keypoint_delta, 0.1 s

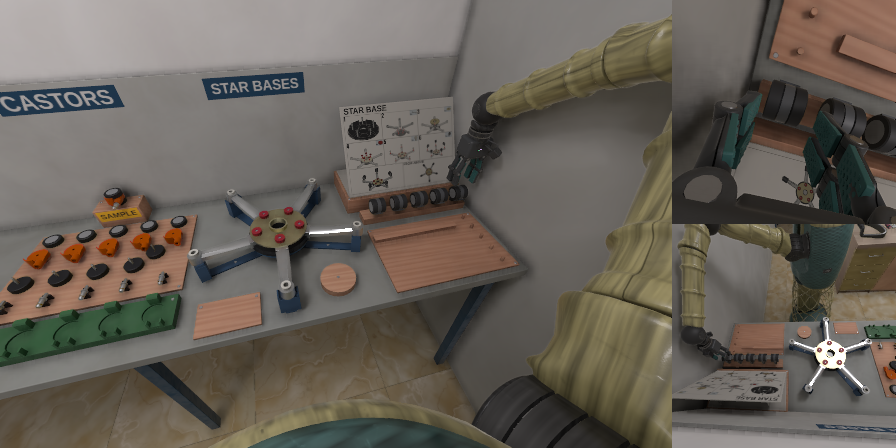R 426 498 798, -1 100 5, -96 0 -27, 56. Base. Head -24 42. Camera 625, 0 67 75, 100 1 0

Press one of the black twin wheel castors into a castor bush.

R497513501504499499503500501 B500500500 E501500
